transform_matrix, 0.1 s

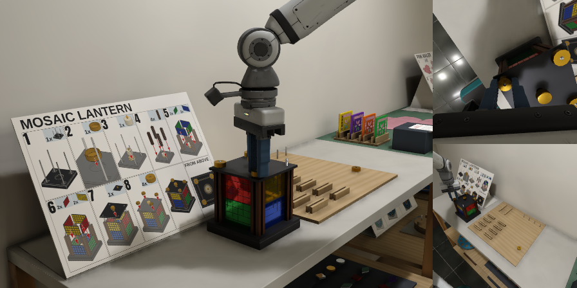R 544 346 155, 0 0 -100, 85 -52 0, 22. Camera 119 1107 423, 55 -80 -24, -83 -56 -2
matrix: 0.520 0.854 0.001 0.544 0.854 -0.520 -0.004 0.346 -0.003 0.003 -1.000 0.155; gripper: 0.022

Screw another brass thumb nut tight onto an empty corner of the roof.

matrix: 0.535 0.845 0.001 0.544 0.845 -0.535 -0.004 0.346 -0.003 0.003 -1.000 0.155; gripper: 0.038
